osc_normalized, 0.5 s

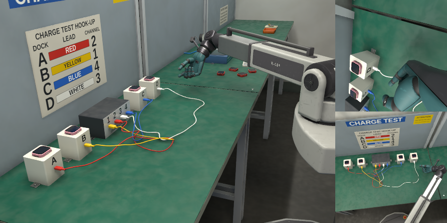R 585 -442 125, 62 77 -12, 8 -21 -97, 8, tips 15 28 122, 15 67 123, 6 36 87, -8 31 78, -18 32 70. Base. Camera 392 1086 590, 15 -90 -40, -99 -15 -3

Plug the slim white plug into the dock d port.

[-0.257, 0.062, 0.250, -0.459, -0.039, 0.268, 0.82, 0.000, 0.000, 0.000, 0.000, 0.000, 0.000, 0.000, 0.000, 0.000, 0.000, 0.000, 0.000, 0.000, 0.000, 0.000, 0.000, 0.000, 0.000]
